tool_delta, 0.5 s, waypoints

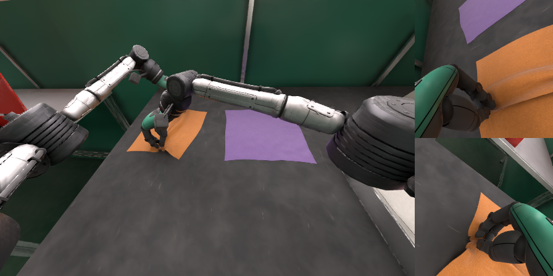R -167 323 298, -2 100 0, -98 -2 19, 0, tips 15 50 123, 24 62 125, 6 62 123, -10 41 57, -22 41 52. L -136 324 488, 0 100 -1, -100 0 2, 0, tips 12 -44 122, 24 -48 125, 6 -58 123, -10 -43 56, -22 -42 51. Base. Head 12 28. Camera 338, -5 72 70, 100 7 0

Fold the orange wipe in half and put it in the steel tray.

R501504486t502516493i499491497m499495498r500501499l500500500 L499500486500500500500t505484493i496511495m500504498r500500500l500500500 B500500500
